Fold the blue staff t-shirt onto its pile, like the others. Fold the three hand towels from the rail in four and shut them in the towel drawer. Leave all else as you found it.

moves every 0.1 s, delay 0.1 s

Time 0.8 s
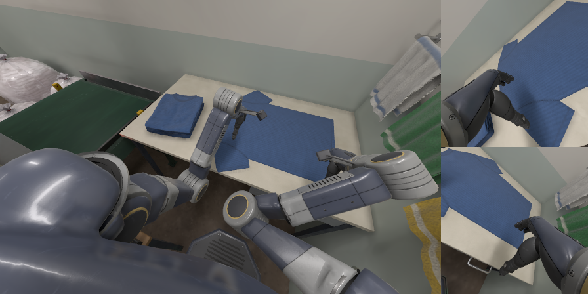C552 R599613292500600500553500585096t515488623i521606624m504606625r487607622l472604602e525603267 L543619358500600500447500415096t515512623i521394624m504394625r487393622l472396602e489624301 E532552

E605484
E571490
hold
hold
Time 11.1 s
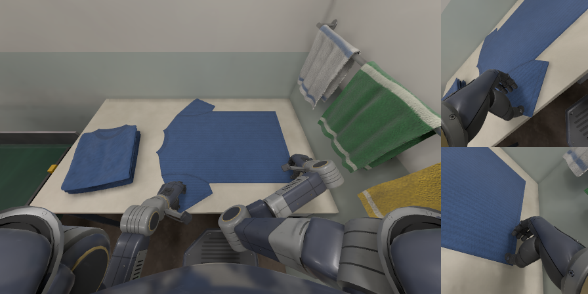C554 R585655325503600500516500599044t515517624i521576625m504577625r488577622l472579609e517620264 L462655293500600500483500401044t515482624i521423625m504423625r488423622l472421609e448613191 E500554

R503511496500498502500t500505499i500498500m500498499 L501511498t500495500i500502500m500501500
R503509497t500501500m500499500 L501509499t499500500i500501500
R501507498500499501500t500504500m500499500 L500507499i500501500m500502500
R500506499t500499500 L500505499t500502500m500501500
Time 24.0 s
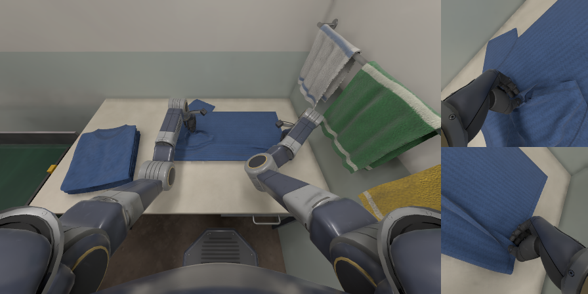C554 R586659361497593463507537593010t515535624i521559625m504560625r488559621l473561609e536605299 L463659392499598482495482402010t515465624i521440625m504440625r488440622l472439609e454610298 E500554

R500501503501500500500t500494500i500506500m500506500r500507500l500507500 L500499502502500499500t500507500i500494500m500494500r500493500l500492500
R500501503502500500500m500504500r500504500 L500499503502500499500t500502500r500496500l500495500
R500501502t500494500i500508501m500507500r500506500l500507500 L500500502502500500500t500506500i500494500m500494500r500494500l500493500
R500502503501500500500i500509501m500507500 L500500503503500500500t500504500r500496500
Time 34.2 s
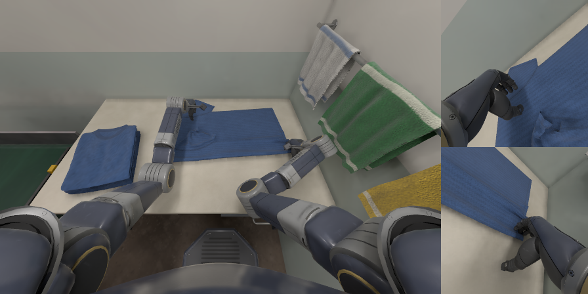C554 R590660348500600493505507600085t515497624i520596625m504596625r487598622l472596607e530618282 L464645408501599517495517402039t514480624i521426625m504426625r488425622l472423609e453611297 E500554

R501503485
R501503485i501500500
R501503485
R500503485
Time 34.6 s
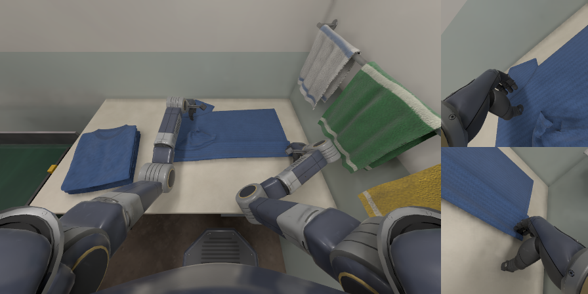C554 R591660343500600493505507600085t515497624i521597626m504596625r487598622l472596607e529620279 L464645409501599517495517402039t514480624i521426625m504426625r488425622l472423609e453611297 E500554

R500503485
R501503486
R501504489e499501499
R500504492m499498500
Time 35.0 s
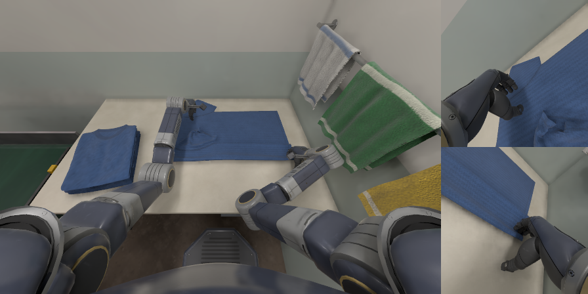C554 R591660338500600493505507600085t515497624i521597625m504596625r487598622l472596607e529621276 L464645409501599517495517402039t514480624i521426625m504426625r488425622l472423609e453611297 E500554

R500503494
hold
Ri499499500
Rm500498501
hold
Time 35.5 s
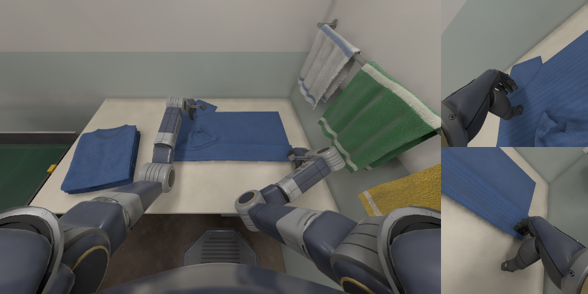C554 R591660337500600493505507600085t515497624i521597625m504597625r487598622l472596607e529621276 L464645409501599517495517402039t514480624i521426625m504426625r488425622l472423609e453611298 E500554

Rt500501500i500498500r500499500
R500501497
R500499497t500502500r500496500l500498501 L501500497499501500500
R500494498t500501500m500498500r500499500l500501500 L502500495498501500500
R500489499i500499500m500500499r500497500l500499501 L502500493497501500500t501501500
R500484500t500506501i500496501m500499500r500495500l500496501 L502500491496502500500
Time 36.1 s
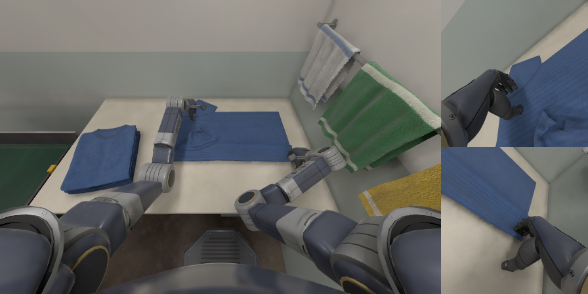C554 R590658336500600491505509599082t515498624i521595625m504595626r487595622l472595607e528621277 L464645407501599515494515401039t514480624i521426625m504426625r488425622l472423609e453611297 E500554

R500482501t500504500i500496500m500496500r500497500l500498501 L502501491495503501500
R500485501t500507500i500496500m500498500r500496500l500498501 L502501492495503501500
R500489502500501500500t500514500i500493500m500496500r500497500l500498501 L503500493496502500500
R499492504501503500500t500501500i500499500m500499500r500499500l500499500 L502500493497501500500
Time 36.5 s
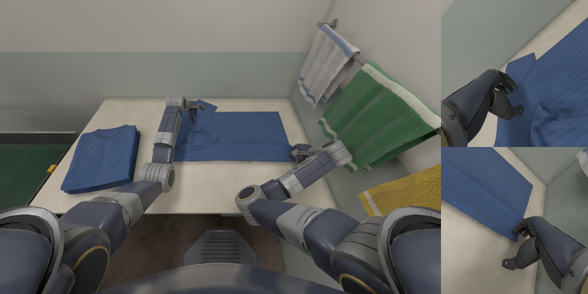C554 R591651337500600491505509599071t515505625i521590625m504593625r487590622l472592608e529619280 L465646404501600508490508401040t515481624i521426625m504426625r488425622l472423609e453611298 E500554

R499494505501504500500t500507500i500494500m500495500r500498500l500498501 L501500493499501500500
R499496507502505500500t500496500i501500500 L501501493499501500500
R499496510502506499500t500504500i500498500m500499500r500497500l500498500e494493505 L501500494499501500500
R498497512501505499500t501513499i500493500m500497500 L501499495499502500500
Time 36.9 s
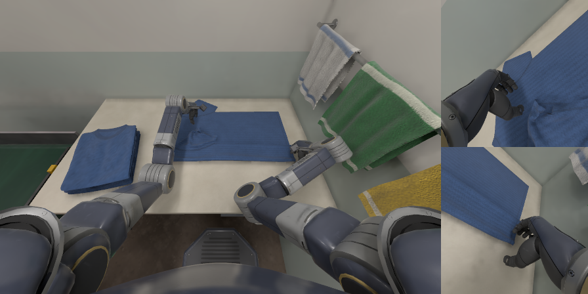C554 R590649340500600493512507599062t515510625i521586626m504588625r487588622l472589609e527617281 L466646401501600505489505401040t515481624i521426625m504426625r488425622l472423609e453612297 E500554

R498497514501505500500t500498500i500499500m500499500r500496500l500497500 L501500495
R498497517502506500500t500505499i500495500m500494500 L501501495499501500500
R498497519502506499500t499496500i500499500r500496500l500497500 L501500495499501500500
R498497521502505499500m500495500 L501500495499501500500
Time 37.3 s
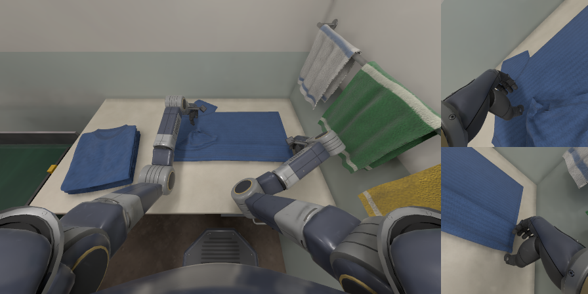C554 R589648348500600495521505598052t515515625i521581626m504584625r487584622l473585609e525614284 L467647399501600504486504401040t515481624i521426625m504426625r488425622l472423609e453613296 E500554

R498497523502505500500t500503500i500498500m500499500r500496500l500496500 L501500495499501500500
R497498525502505500500t500501500m500497500 L501500496499501501500
R497498526501505499500t500505500i500497500m500498500r500496500l500496500e498488512 L500499497499501501500
R497498528501506499500t501514498i500492499m500495499e498487514 L500499497498501500500
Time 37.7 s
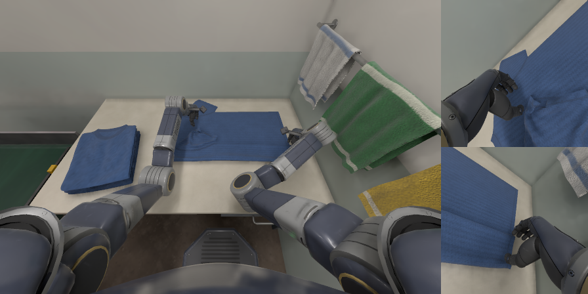C554 R588647359500600497528503596049t515516625i521579626m504581625r487580622l473581609e525610289 L467647398500600502485502401040t515481624i521426625m504426625r488425622l472423609e453613295 E500554

R497498528502505499500t500501500i500499500m500499500r500497500l500497500e501488513
R497499524502504500500t500506499i500495500m500496500 L500500498499501500500
R498499519502504500500t499495500i500501500r500498500
R499499512 L500499498500501500500
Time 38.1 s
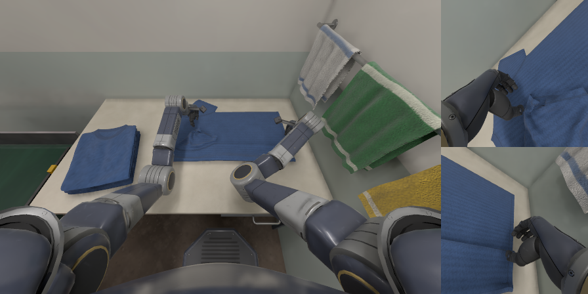C554 R587647370500600499535501593037t515523624i521574625m504577625r487576622l473578609e525606293 L467647397500600500483500401040t515481624i521426625m504426625r488425622l472423609e453613296 E500554

R499499507i500501500
hold
hold
R500499499500501500500
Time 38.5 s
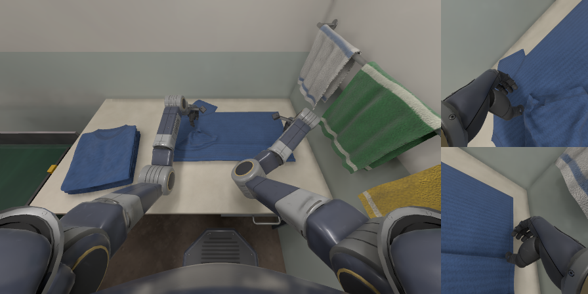C554 R587647374500600500536500593041t515519624i521575625m504575625r487575622l473578609e526605294 L467647397500600500483500402040t515481624i521426625m504426625r488425622l472423609e453613296 E500554

B502500500
B510500500
B520500500
B530500500
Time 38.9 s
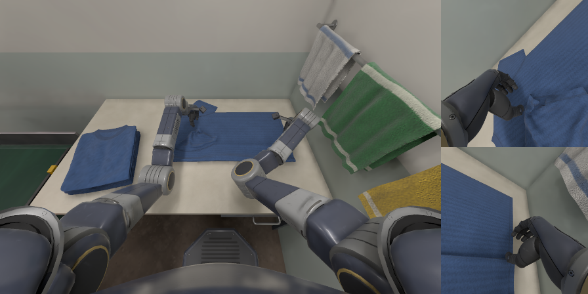C554 R587646375500600500537500593041t515519624i521575625m504575625r487575622l473578609e526605298 L467647398500600501483501402040t515481624i521426625m504426625r488425622l472423609e453613299 E500554

B538500499
B544500499
B547500499
B548500500
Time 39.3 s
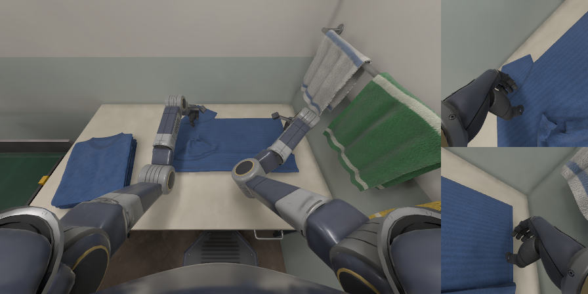C554 R587647374500600500537500593041t515519624i521575625m504575625r487575622l473578609e526605297 L467647397500600500483500402040t515481624i521426625m504426625r488425622l472423609e453612299 E500554

R500499497 B548500500
B545500500
B541500499
B534500499
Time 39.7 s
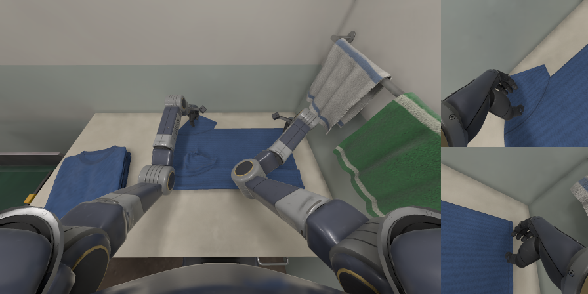C554 R587647373500600499537500593041t515519624i521575625m504575625r487575622l473578609e526605296 L467648397500600500483500402040t515481624i521426625m504426625r488425622l472423609e453613297 E500554

B526500500
B517500500
hold
hold
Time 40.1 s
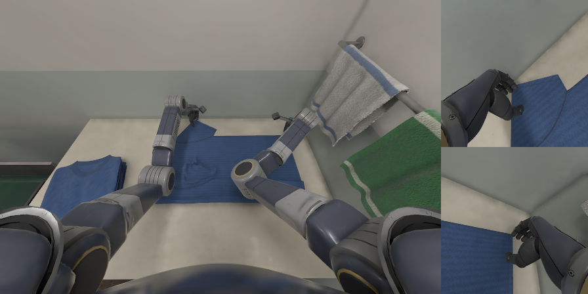C555 R587647373500600499537501593041t515519624i521575625m504575625r487575622l473578609e525605293 L467647396500600500483500402040t515481624i521426625m504426625r488425622l472423609e453613294 E500554

hold
hold
hold
hold
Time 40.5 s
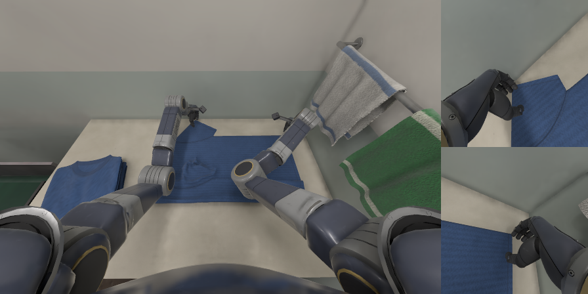C554 R587647374500600500537500593041t515519624i521575625m504575625r487575622l473578609e526605295 L467647397500600500483500402040t515481624i521426625m504426625r488425622l472423609e453613297 E500554

hold
hold
hold
hold
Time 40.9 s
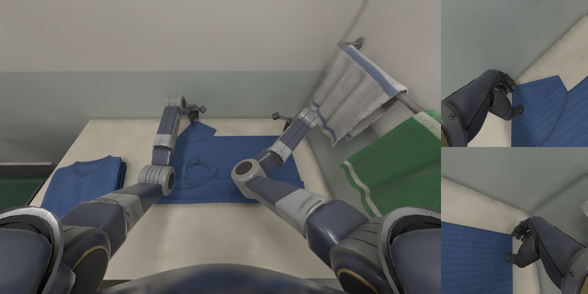C554 R587647374500600500537500593041t515519624i521575625m504575625r487575622l473578609e526605294 L467647397500600500483500402040t515481624i521426625m504426625r488425622l472423609e453613296 E500554

R500501500500499500500 L500501501
R501504502r500499500l500499500 L499503503
R502507503500497500500t501504500i500497500m500499500 L499506506
R501510504500496500500t500501500i500499500l500499500 L499510508
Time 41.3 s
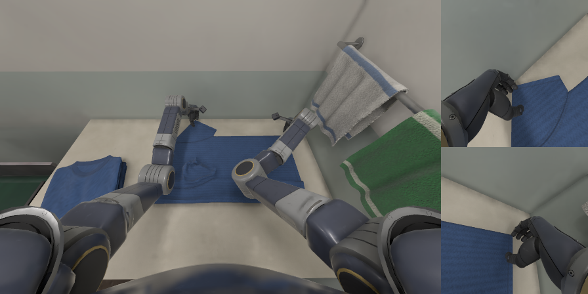C554 R587648374500600499536500593041t515519624i521574625m504575625r487575622l472577609e527606295 L467649398500600500483500402040t515481624i521426625m504426625r488425622l472423609e453611297 E500554

R501511505501495500500t501504500i500498500m500499500 L499511509
R502512505501494500500t500499500m500501500r500499500l500499500 L498511508
R502512503500494500500t500503500i500497500m500499500 L499511507
R501511502500495500500t500499500i500501500 L499511505500499500500
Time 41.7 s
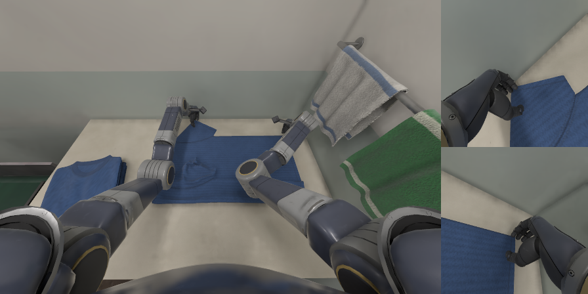C554 R588654377500600500528500596037t515522624i521572625m504574625r487574622l472576609e531607295 L466654402500600500483500402040t515481624i521426625m504426625r488425622l472423609e453608300 E500554

R501511501501497500500 L500510503
R501511500501498500500 L500510501
R501510500 L500510500
R500508500 L500508500501500500500
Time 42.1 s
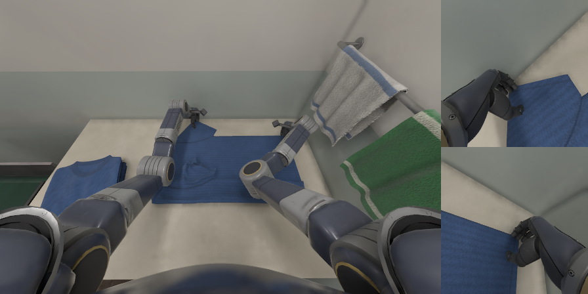C554 R588659378500600500523500597037t515521624i521573625m504573625r487574622l472576609e533609295 L466659404500600499483500401040t515481624i521426625m504426625r488425622l472423609e453607301 E500554

R500505499 L500505499
R500503499 L500503498
hold
hold
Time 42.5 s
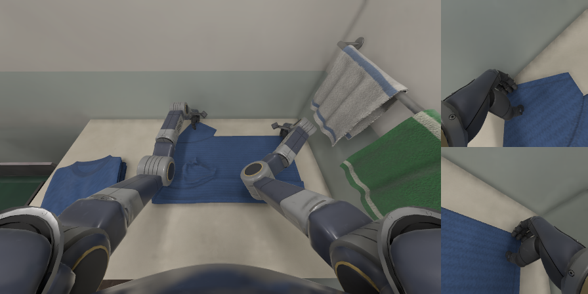C554 R589661378500600500523500597037t515521624i521573625m504573625r487574622l472576609e533609295 L466661405500600500483500401040t515481624i521426625m504426625r488425622l472423609e453607301 E500554

Rt500499501 L500501499
hold
hold
Li500499501
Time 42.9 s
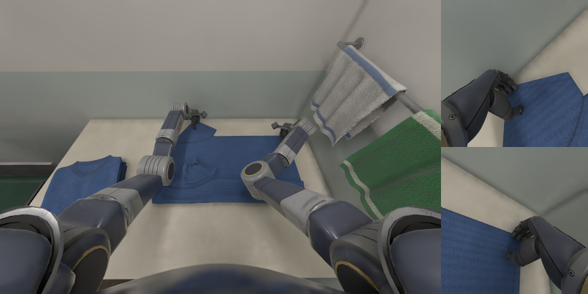C554 R589661378500600500523500597037t515521625i521573625m504573625r487574622l472576609e533609295 L466661405500600500483500401040t515481624i521426626m504426625r488425622l472423609e453607302 E500554

hold
R500502499t500501500i500498500m500498500r500498500l500497500 L499501498t500497500i500502500m500502500r500502500l500502500
R499502498t501507499i500497500m500499500r500494500l500494500 L499502498t500491499i500504499r500506500l500506500
Rt501515497i500493499m500497500 L499502497t501482496i500509498m500505499
R500501497t502524493i500488497m500494498r500496500l500496500 Lt502473492i500514497m500507498r500505500l501505500
R500501497t502526491i500486496m500492498r500497500l500497500 L500501497t502476492i500513497m500508498r500504500l501504500
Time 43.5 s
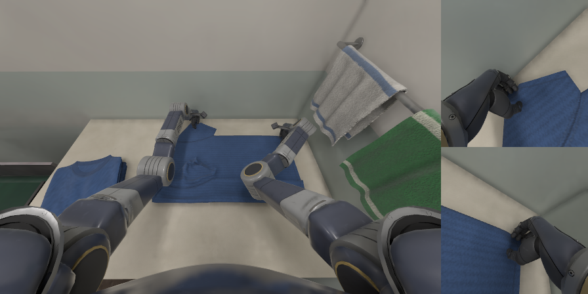C554 R588661378500600500523500597017t516535622i521565624m504569624r487568622l472570609e533609294 L466661404500600500483500401015t516463621i521436624m504431624r488431622l472429609e453607301 E500554

Ri500489497m500493498r500497500l500497500 L500500496i500510498m500507499r500504500l500505500
R499499498t501510497i500493499m500495500r500496500l500496500 L499499496t501494499i500506499m500506500r500505500l500505500
R499499497t501506499m500496500r500496500l500496500 L499499496t500497500r500505500l500505500
R499499497t501507498i499492498m500496500r500496500l500496500 L499500496t500497500i499506499m500503500r500505500l500505500
